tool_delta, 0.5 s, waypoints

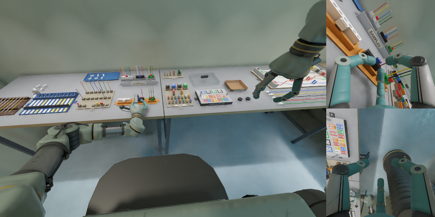R 390 281 327, 0 100 0, -28 0 -96, 58, tips 0 -37 146, 32 19 147, -32 18 147. L -165 513 548, -9 4 100, -1 -100 4, 25, tips 0 21 132, 18 -10 132, -18 -10 132. Base. Camera 570, 0 74 67, 100 0 0

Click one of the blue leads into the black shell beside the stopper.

R500500500t500500500i500500500m500499499 L495591412498496492499t500500500i501500500m500499500 B500500500
